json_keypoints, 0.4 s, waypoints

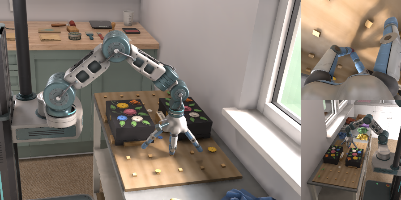R 511 -238 42, 0 0 -100, 25 97 0, 2, tips 0 -10 158, 114 0 147, 0 11 158, -115 0 146. Base. Camera 46 -1431 837, 26 87 -42, 96 -25 7
{"arm": {"points": [511.0, -237.8, 162.1, 507.9, -249.1, 42.2, 513.6, -227.4, 42.1], "thumb": [0.0, -10.1, 157.6], "index": [113.5, 0.0, 146.6], "middle": [0.0, 11.3, 157.6], "ring": [-115.0, 0.0, 145.9]}, "base": [0.0, 0.0, 0.000]}

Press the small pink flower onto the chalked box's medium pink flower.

{"arm": {"points": [510.5, -236.5, 182.3, 507.6, -246.6, 62.4, 512.7, -227.3, 62.3], "thumb": [0.0, -2.7, 153.8], "index": [102.8, 0.0, 153.3], "middle": [0.0, -0.4, 150.9], "ring": [-105.5, 0.0, 152.6]}}
